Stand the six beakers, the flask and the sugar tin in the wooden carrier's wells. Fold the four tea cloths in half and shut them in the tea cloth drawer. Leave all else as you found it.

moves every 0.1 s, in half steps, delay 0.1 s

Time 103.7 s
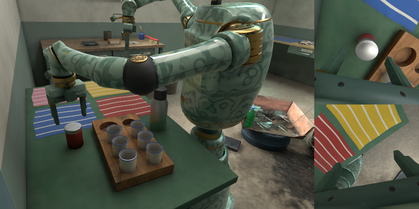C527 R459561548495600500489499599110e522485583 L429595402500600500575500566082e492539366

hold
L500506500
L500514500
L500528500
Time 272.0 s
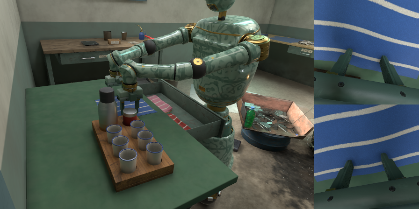C527 R450623507500600500412500452059e489563567 L473623464500600499588501548057e545562466

R500506500500502500494 L502506501500500500496
L502506501
R500504500500500500500 L502506501503500499500
hold
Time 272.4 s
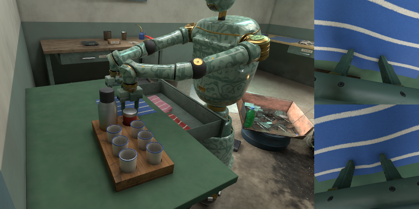C527 R450623507500600500412500453054e489563567 L473623464499600499588501548053e545562466

R500506500500500500493 L502506501500500500494
hold
hold
hold
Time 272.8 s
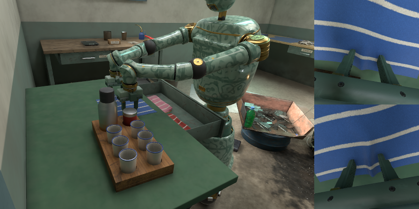C527 R450623507499600500412500453048e489563567 L473623464499600499588501548047e545562466

R502504501500500500494 L502506501501500498494
hold
R500506500
hold
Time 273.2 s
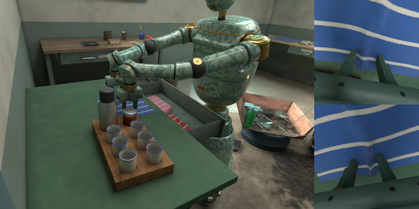C527 R450623507499600500412500453042e489563567 L473623464500600499588500548042e545562466

R500506500498500499494 L502508501500500500494
hold
L502506501
hold
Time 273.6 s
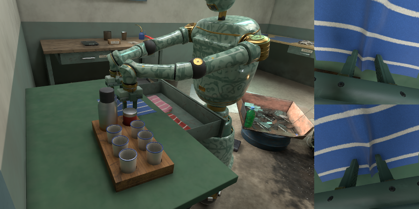C527 R450623507500600500412499453037e489563567 L473623464500600499588501547036e545562466

R500506500500500500494 L502506501503500499494
hold
hold
hold
R500504500500500500494 L502508501500500500494
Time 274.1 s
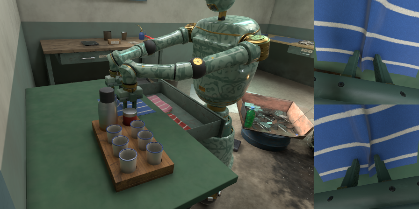C527 R450623507500600500412500453031e489563567 L473623464500600500588500547031e545562466

hold
R500506500 L503506499
hold
R500506500500500500493 L503508499501500498494
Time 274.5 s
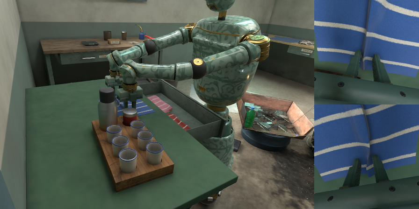C527 R450623507500600500412500453026e489563567 L473623464499600500588501547025e545562466

hold
L502506501
hold
R499506502500500500494 L502508501500500500494
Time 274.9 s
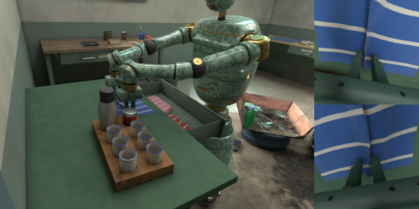C527 R450623507499600500412500453020e489563567 L473623464500600500588500547020e545562466

hold
L503506499
hold
R500506500501500498493 L503506499501498498493
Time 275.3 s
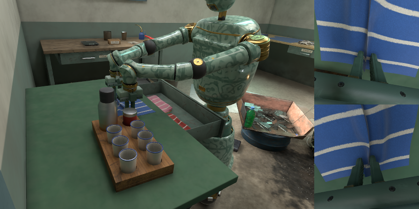C527 R450623507499600500412499452015e489563567 L473623464499600500588501547014e545562466

R499506502500500500493 L503508499501498498493
R499506502500500500495 L500508500501500498495
R499506502500500500495 L502506501
hold
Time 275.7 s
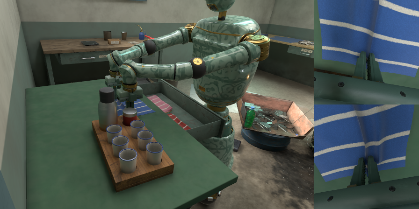C527 R450623507499600500412499452008e489563567 L473623464500600500588500548006e545562467

L502506501500500500500
hold
L502508501
hold
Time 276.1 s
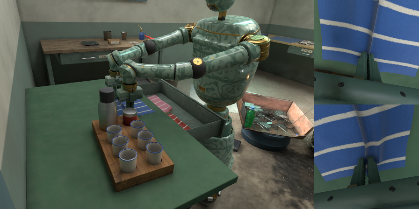C527 R450623507500600500412500452007e489563567 L473623464500600500588500547002e545562466

L502506501
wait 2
R499500502 L502502501
R499494502 L502496501
R500484500 L502486501
R502472501 L502472501
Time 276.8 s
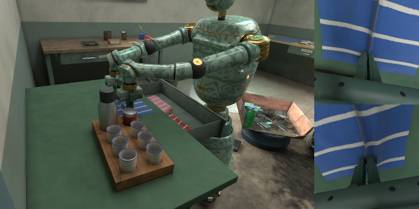C527 R450622507500600500412500452005e489563567 L473622464500600500588500548002e545562466

R502468501 L501464498
R499458502 L501460498
R501456503 L502458501
R502456501 L502458501
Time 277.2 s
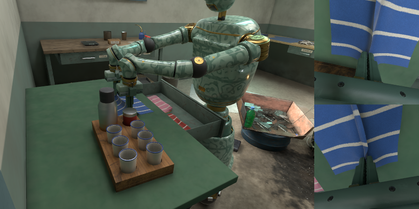C527 R450615507500600500412500452003e488560568 L473615464500600500588500548002e545560464

R502458501 L502458501
R500458500 L502458501
R502458501 L502458501
R502458501 L502458501
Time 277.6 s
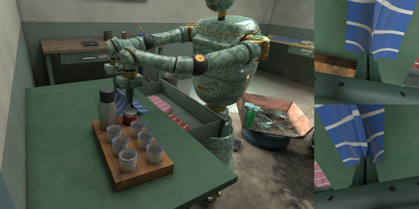C527 R450607507500600500412500452003e487556569 L473607464500600500588500548002e545557462

R502460501 L500462500
R502466501 L500468500
R499476502 L502476501
R500484500 L502484501
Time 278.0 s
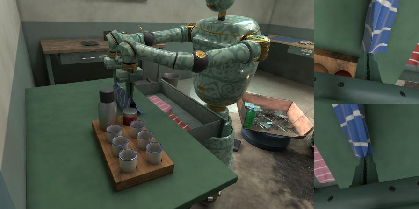C527 R450598507500600500412500452003e486552569 L473599464500600500588500548002e545553462

hold
hold
hold
L502498501
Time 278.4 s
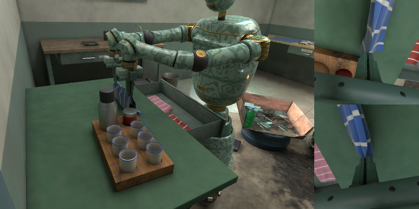C527 R450597506500600500412500452003e486551569 L473597464500600500588500548002e544553462

hold
hold
hold
hold
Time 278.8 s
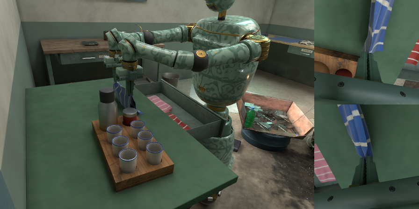C527 R450597506500600500412500452003e486551569 L473597464500600500588500548002e545553461

hold
hold
hold
hold
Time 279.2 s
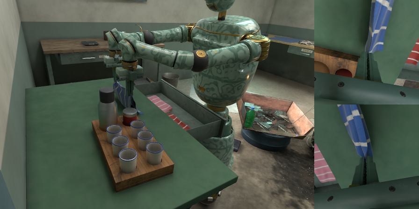C527 R450597506500600500412500452003e486551569 L473597464500600500588500548002e545553461

hold
hold
hold
hold
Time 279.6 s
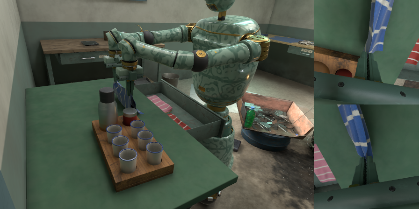C527 R450597506500600500412500452003e486551569 L473597464500600500588500548002e545553461

R507498504 L505500504
R512500508 L513500506
R523502514 L524500512
R534502519500498500500 L534500517500498500500
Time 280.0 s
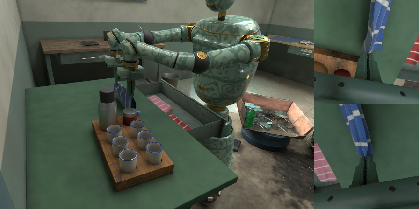C527 R451597507500600500412500452003e485551570 L474598465500600500588500548002e545554460

R543502524 L543502522
R548502526 L550502527501498498500
R552502527501498498500 L554504528
R556502529 L557502527
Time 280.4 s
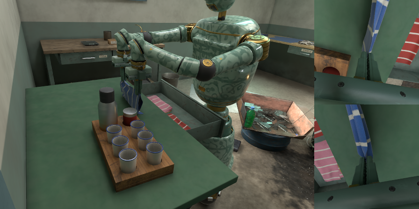C527 R460598512499600500413499451003e483553579 L483598470499600500587501549002e550559452

R558504529 L558502527
R560502528 L560502528
R560502528 L561502526
R560502528 L561502526
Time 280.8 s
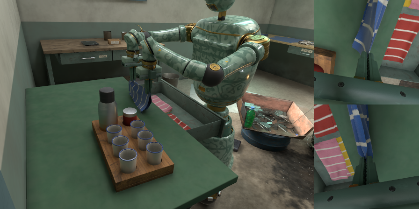C527 R472599518500600500413500451003e482554588 L495599476499600500587501549002e556562444

R560502528 L561504526
R558504527 L561502526
R558504523 L560502523
R557504518 L560504517
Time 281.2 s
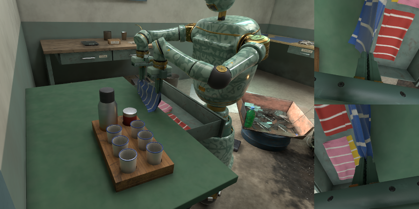C527 R484600524500600499413500451003e481554595 L507600481499600500587501549002e562562438

R554506509502500501500 L556506508
R551508498 L552508500
R549512491 L549510491e530510478
R545512485 L547512486
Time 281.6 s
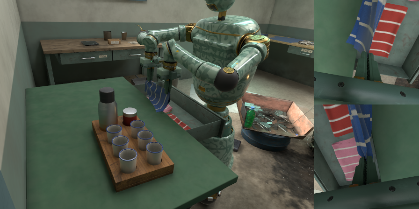C527 R495602525499600500413499451003e481553595 L518601483499600500587501549002e567562433

R540518481 L540516481
R530522478 L532522479
R521528473499500502500 L523528474499498502500
R514532471 L514532469
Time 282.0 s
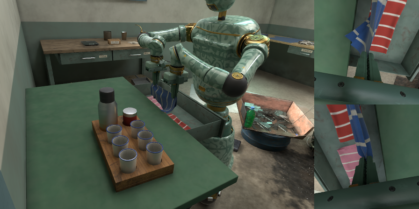C527 R502605521500600500413500451003e482555590 L525605479500600500587500549002e574565429

R510536468497500501500 L510536468497500501500
R508536469497500501500e513538473 L509538467497500501500
R505536470497500503500 L505538470497500503500
R504538474 L505538472e534536500
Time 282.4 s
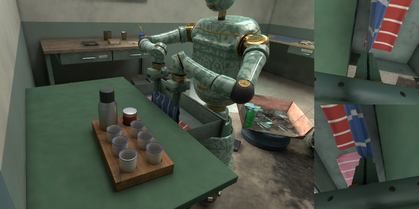C527 R504613514498600499413498451003e484561584 L528613472498600499587502549002e582570426

R500538481499500504500 L500538479496500505500
R497538489498500506500 L498538487496500505500
R499536496496500505500 L498536493496500505500
R502532501496502505500 L503534499498500506500
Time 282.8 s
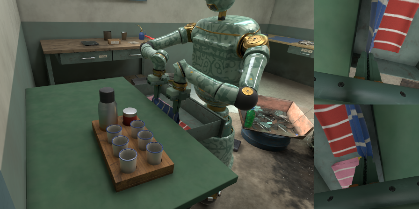C527 R504621510496600498413495451003e486568581 L528620468496600497587505549002e587577427

R509528505496500505500 L509528505498500506500
R516522509498500506500 L516524509496500505500
R521520513498500506500 L522520511496500505500
R523520514496500505500 L525518512496500505500
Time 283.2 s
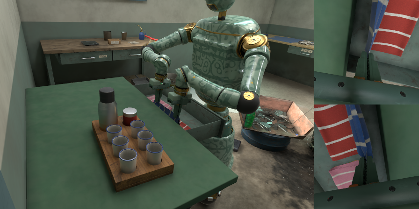C527 R507627511492600496413491451003e488572582 L530627469492600495587509549002e591582429

R523520514496500505500 L525520512496500505500
R523520514498500506500 L523520514496500505500
R523518514498500508500 L523520514498500506500
R524520512496500507500 L524520512498500506500
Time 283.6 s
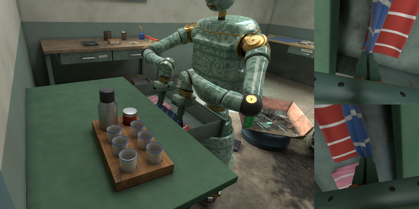C527 R511632514488599493414486451003e489575584 L535631472488599493586514549002e595585429

R523522514496500505500 L524520512496500507500
R521522513498500506500 L524522512496500507500
R521520513498500506500 L524522512496500505500
R522520511498500508500 L524520512496500505500e524522510
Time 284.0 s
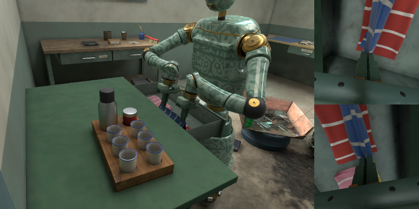C527 R516636517484598491415481452003e491579585 L539636474483598491585519548002e600589430

R521522513498500508500 L522520511496500505500
R523522514496500505500 L522522511496500505500
R521520513497502503500 L522522511496500505500
R521520513499500504500 L522520511498500506500
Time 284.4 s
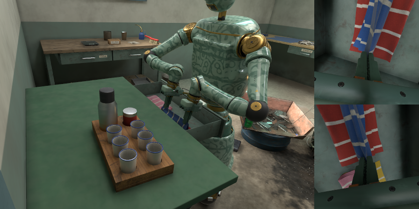C527 R520641519480597488415477452003e493583586 L544641477480597488585523548002e605593432

R520520511498500506500 L522520511498500506500
R522520511498500506500 L522520511496500505500
R520520511 L522520511
R519518512499500504500 L520518511499500504500
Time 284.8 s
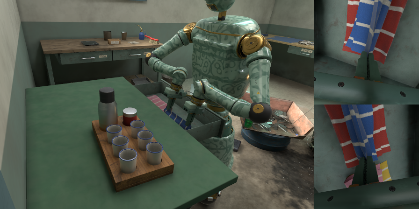C527 R524645521476596487416473453003e495587587 L548645479476596486584527547002e610595434

R519518512 L520518511
R520516511 L520516511
R520514511501500498500 L520512511
R518512510 L520512511501500498500
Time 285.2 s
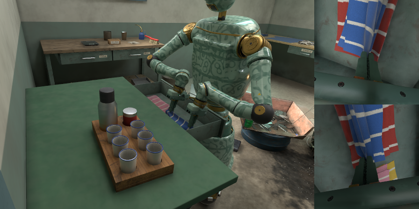C527 R528649524475596486416472453003e497590588 L552649482475596486584528547002e613597435

R516510509501500498500 L518510508501500496500
R516508509 L515508507
R510506507503500499500 L511506506
R507504504 L507504504501500498500
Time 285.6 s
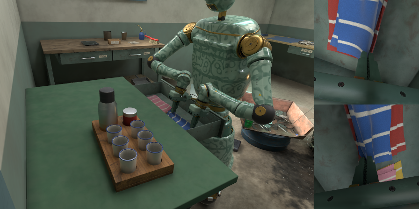C527 R532651526477596487416473453003e499592588 L555651483477596487584527547002e615597436

R501502503501500498500
R501500503
hold
hold
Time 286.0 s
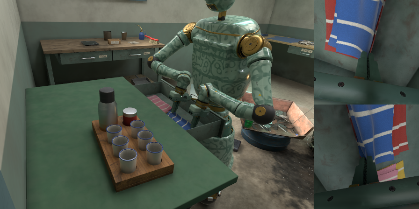C527 R532651526478597487416474452003e499592589 L556651484478597488584526547002e615598436

R500498500500500500511 L501500498500500500512
hold
hold
R500500500
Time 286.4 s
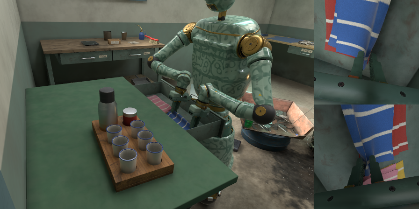C527 R532651526478597487416474452014e499592589 L556651483478597488584526547014e615597436

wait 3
R502500501 L501498503
R506500502503500499500 L505500504501500498500
R509500505503500497500 L509500505501500496500
R511500506504500493500 L511502506502498492500
R514502509505500491500 L514502509505498491500
